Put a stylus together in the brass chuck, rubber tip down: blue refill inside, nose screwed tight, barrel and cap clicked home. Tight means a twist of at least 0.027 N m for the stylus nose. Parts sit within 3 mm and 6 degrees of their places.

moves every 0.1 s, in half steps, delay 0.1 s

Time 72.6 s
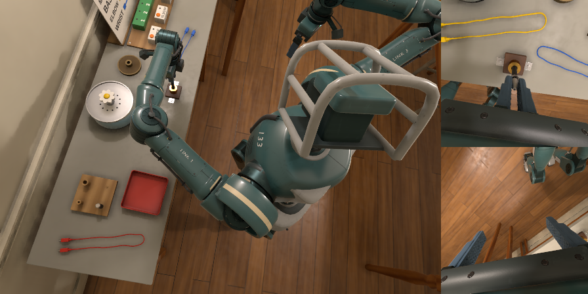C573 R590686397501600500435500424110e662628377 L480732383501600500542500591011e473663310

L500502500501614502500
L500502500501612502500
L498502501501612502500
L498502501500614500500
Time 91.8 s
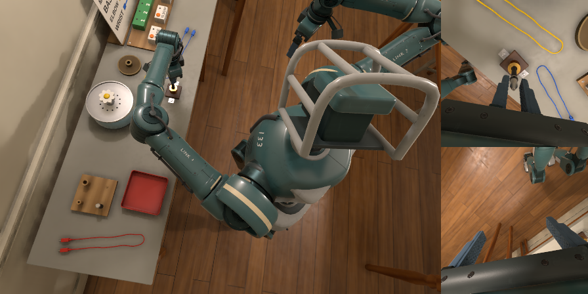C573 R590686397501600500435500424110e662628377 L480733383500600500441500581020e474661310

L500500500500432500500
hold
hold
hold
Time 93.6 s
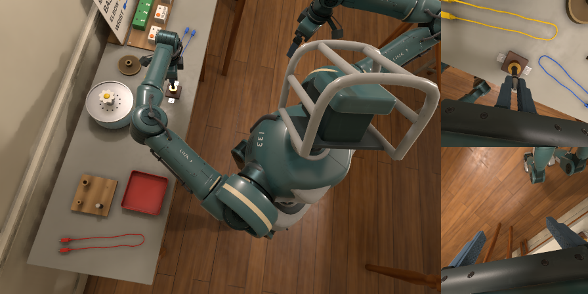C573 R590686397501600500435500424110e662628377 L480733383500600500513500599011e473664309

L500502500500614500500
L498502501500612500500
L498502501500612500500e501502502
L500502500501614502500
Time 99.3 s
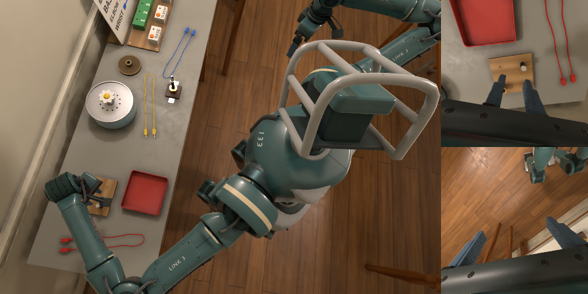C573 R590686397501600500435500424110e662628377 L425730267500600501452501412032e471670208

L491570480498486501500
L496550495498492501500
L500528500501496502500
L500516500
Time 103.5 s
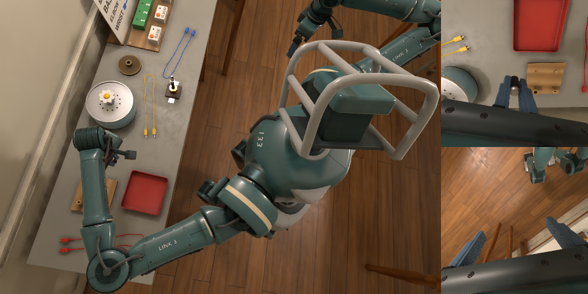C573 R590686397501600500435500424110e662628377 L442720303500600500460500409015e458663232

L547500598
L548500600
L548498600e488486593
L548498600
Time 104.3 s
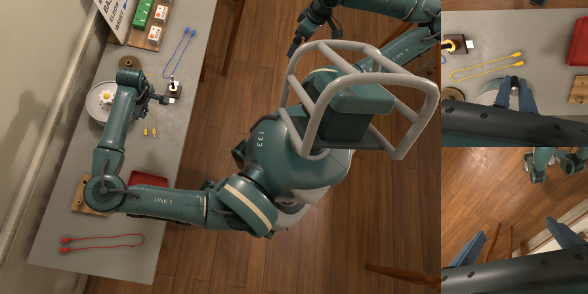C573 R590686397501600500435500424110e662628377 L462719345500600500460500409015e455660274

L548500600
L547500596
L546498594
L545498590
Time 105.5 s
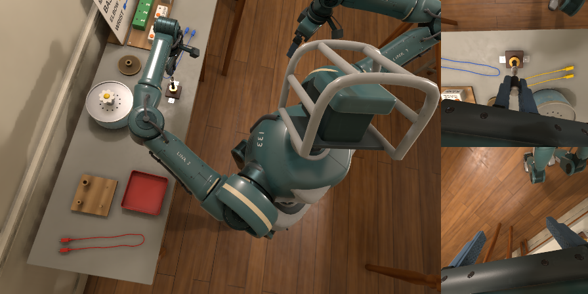C573 R590686397501600500435500424110e662628377 L480719383499600500460500409015e472662308

L499516498
L497532499
L498544501e500514500
L499546503
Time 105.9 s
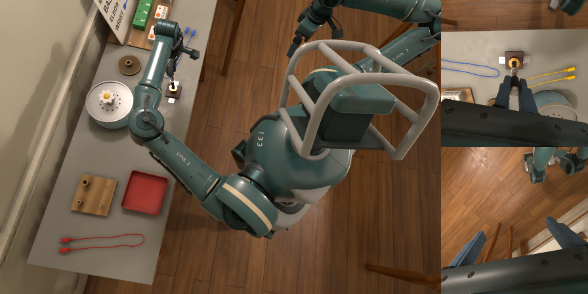C573 R590686397501600500435500424110e662628377 L480724383500600500460500409015e472664309

L501538502
L500530500
L500524500
L500520500
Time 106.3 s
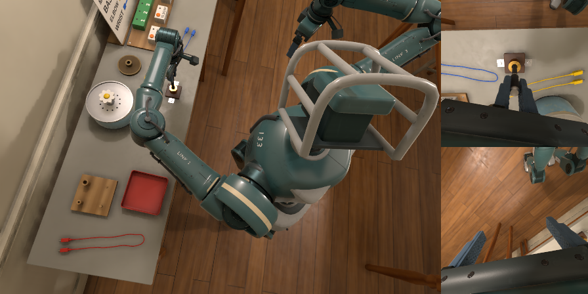C573 R590686397501600500435500424110e662628377 L480731383500600500460500409015e472667309

hold
L500512500
L498512501499500498500
hold
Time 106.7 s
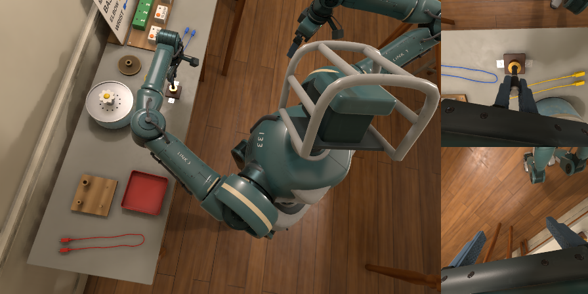C573 R590686396501600500435500424110e662628377 L480732383499600500460500409015e472668309

hold
L502504499
L502498499
L502496499
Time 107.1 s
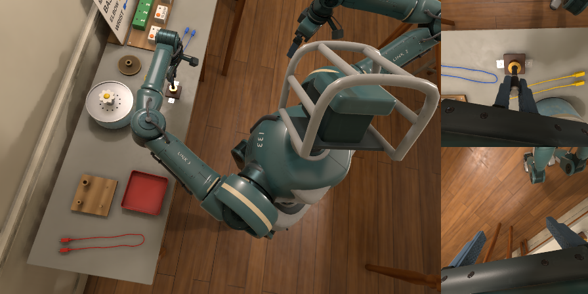C573 R590686397501600500435500424110e662628377 L480732383500600500459500409015e472668309

hold
hold
hold
L500496500500500500525
hold
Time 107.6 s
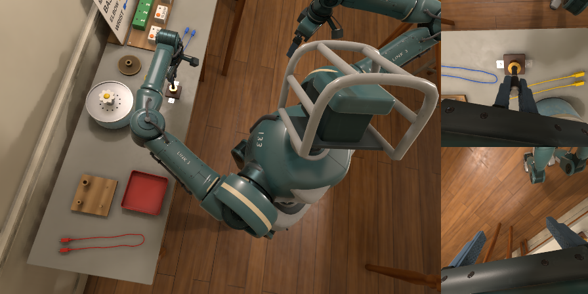C573 R590686397501600499435500424110e662628377 L480732383500600500460500409015e472668309

hold
hold
hold
hold
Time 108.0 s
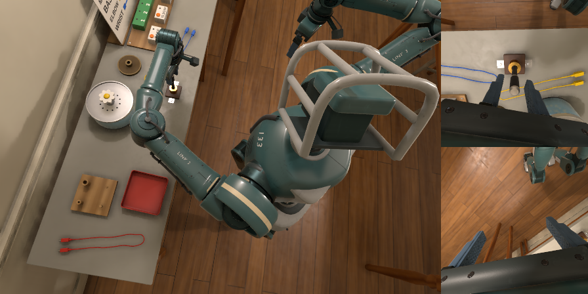C573 R590686397501600500435500424110e662628377 L480731383500600500460500409040e472667309

L500490500
L500472500
L501448497
L506426494
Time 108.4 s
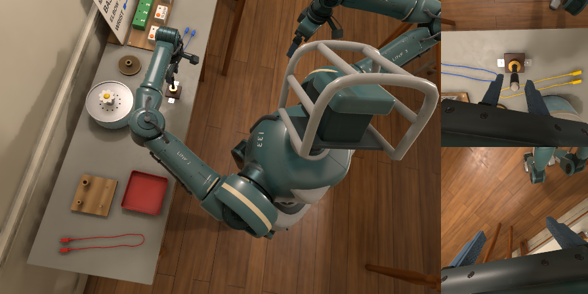C573 R590686397501600500435500424110e662628377 L480726383500600500460500409040e472664309

L513420489
L523428481
L526446478
L519466483
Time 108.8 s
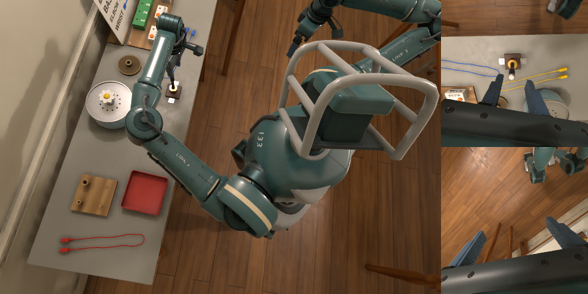C573 R590686397501600499435500424110e662628377 L484712380500600500460500409040e472658307

L511482490
L507492495
L504496499
hold
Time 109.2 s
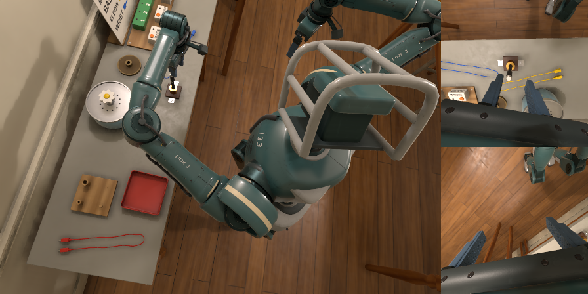C573 R590686397501600499435500424110e662628377 L486708378500600500460500408040e471655305

hold
hold
hold
hold
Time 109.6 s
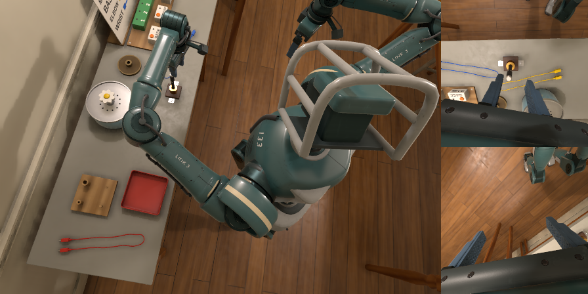C573 R590686397501600500435500424110e662628377 L486708378500600500460500408040e471655305

hold
hold
hold
hold
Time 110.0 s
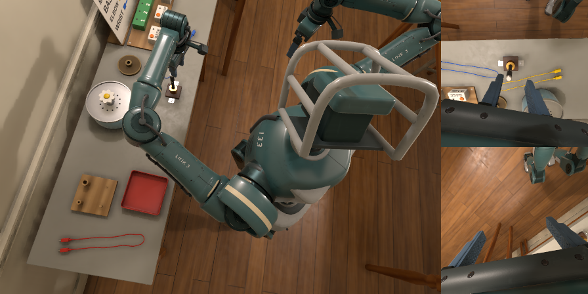C573 R590686397501600500435500424110e662628377 L486708378500600500460500408040e471655305

done
